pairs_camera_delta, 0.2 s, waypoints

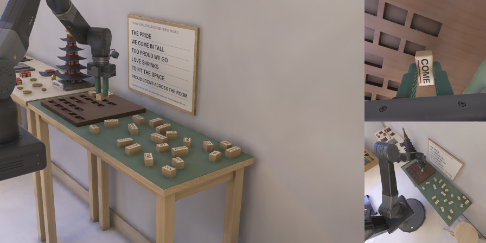R -325 -116 1791, -3 94 33, 89 17 -41, 23. Base. Camera 1324, 3 -94 -34

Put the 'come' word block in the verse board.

position x=-13 y=-12 z=+41 rotation rx=+0.8 ry=-17.9 rz=-6.3 grip=-13 | base forward=+0 left=+0 turn_left=+0.0
